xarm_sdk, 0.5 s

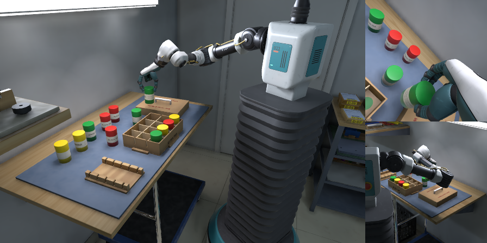R 415 -486 184, 0 -1 -100, 69 -72 0, 43, tips 15 16 124, 24 74 125, 6 74 125, -10 42 56, -22 42 51. Base. Camera 962 550 603, -53 -71 -46, -81 59 1
arm.set_servo_cartesian([414.6, -485.8, 184.4, 179.7, 0.4, 43.8])
arm.set_gripper_position(379)
arm.move_thumb(15.1, 15.9, 124.5)
arm.move_index(24.0, 73.7, 125.2)
arm.move_middle(5.9, 73.8, 125.3)
arm.move_ring(-10.0, 42.0, 56.2)
arm.move_little(-21.9, 41.9, 51.1)
base.move(0.0, 0.0, 0.0)

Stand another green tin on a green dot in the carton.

arm.set_servo_cartesian([416.0, -366.4, 183.7, 179.9, 0.0, 64.7])
arm.set_gripper_position(248)
arm.move_thumb(16.1, 34.1, 121.5)
arm.move_index(23.0, 65.1, 123.5)
arm.move_middle(5.9, 64.1, 122.6)
arm.move_ring(-10.5, 41.5, 56.8)
arm.move_little(-21.3, 41.2, 51.5)
